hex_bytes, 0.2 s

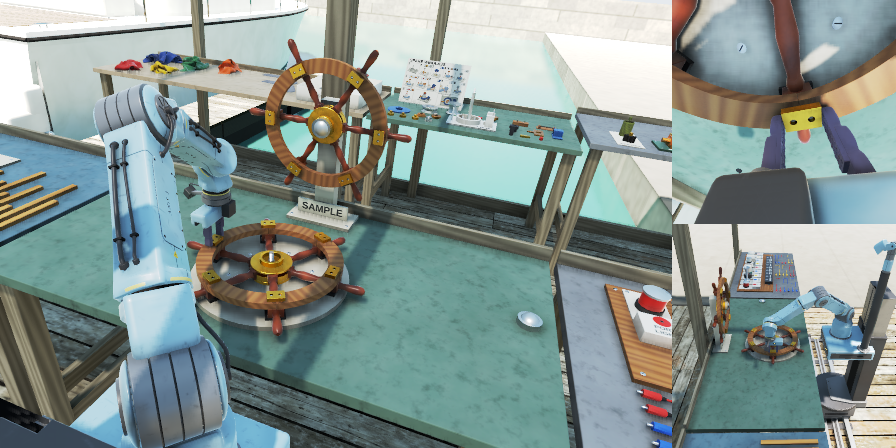R -247 578 971, 1 100 -1, -33 0 -94, 37. Base. Camera 651, 4 48 88, 100 -8 0

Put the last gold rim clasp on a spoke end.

80080080080A7FB801507800800800
